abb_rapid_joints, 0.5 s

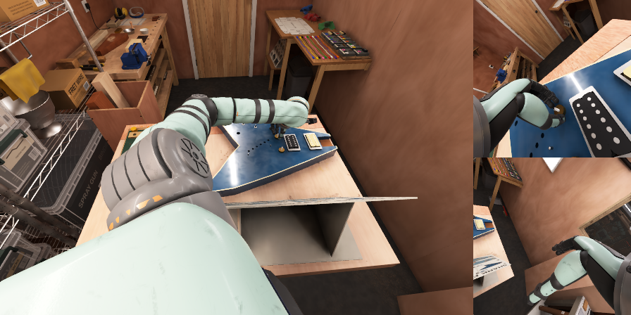R joints 147 41 -86 88 -103 109 -137, 342 37 573, 0 0 -100, 100 0 0, 81, tips 13 -10 103, 18 89 104, 3 90 105. L joints 32 63 -40 83 67 -104 134, 469 509 59, 1 -1 -100, -22 -97 1, 22, tips 13 -22 104, 20 -57 105, 5 -57 105. Torso joints 435. Base. Head 60 49. Camera 32 70 605, 32 57 -75, 87 -50 0
T_ROB_R: MoveAbsJ [146.8,41.4,-85.8,88.3,-102.7,108.6,-137.4], vmax, fine, tool0;
T_ROB_R: g_MoveTo 80.6;
T_ROB_R: Set_thumb [12.6,-10.3,103.3];
T_ROB_R: Set_index [17.8,89.0,104.3];
T_ROB_R: Set_middle [3.4,89.6,105.3];
T_ROB_L: MoveAbsJ [32.1,63.2,-39.7,83.5,66.7,-104.4,133.7], vmax, fine, tool0;
T_ROB_L: g_MoveTo 22.2;
T_ROB_L: Set_thumb [13.2,-21.9,104.5];
T_ROB_L: Set_index [19.7,-56.7,105.2];
T_ROB_L: Set_middle [5.5,-56.7,105.4];
Set_torso [435.5];
Set_base [0.0,0.0,0.0];
Set_head [60.3,48.7];

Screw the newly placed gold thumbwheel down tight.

T_ROB_R: MoveAbsJ [147.0,41.4,-85.7,88.3,-102.7,108.7,-137.3], vmax, fine, tool0;
T_ROB_L: MoveAbsJ [40.0,52.6,-37.9,66.4,81.0,-130.5,167.7], vmax, fine, tool0;
T_ROB_L: g_MoveTo 22.4;
T_ROB_L: Set_thumb [13.2,-21.8,104.5];
T_ROB_L: Set_index [19.7,-56.4,105.2];
T_ROB_L: Set_middle [5.5,-56.1,105.5];
Set_head [60.1,48.6];
